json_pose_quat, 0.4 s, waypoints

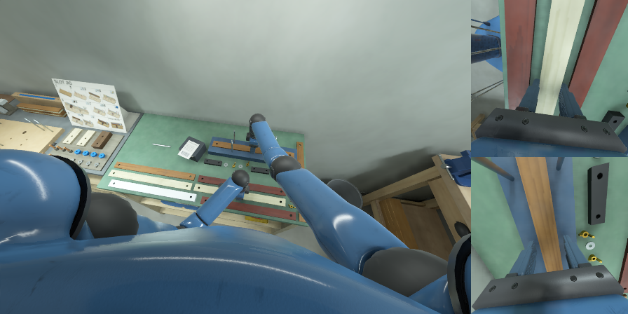R 633 -3 69, 0 0 -100, -100 1 0, 54. L 351 33 22, 0 0 -100, 100 -1 0, 39. Base. Camera 96 11 854, 50 9 -86, 17 -99 0
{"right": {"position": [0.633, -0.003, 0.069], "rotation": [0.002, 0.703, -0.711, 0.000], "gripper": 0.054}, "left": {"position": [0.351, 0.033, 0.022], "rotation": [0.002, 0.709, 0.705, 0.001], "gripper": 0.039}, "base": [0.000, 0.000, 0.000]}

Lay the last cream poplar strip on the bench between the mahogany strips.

{"right": {"position": [0.634, -0.001, 0.054], "rotation": [0.001, 0.703, -0.711, 0.000]}, "left": {"position": [0.352, 0.034, 0.014], "gripper": 0.000}}
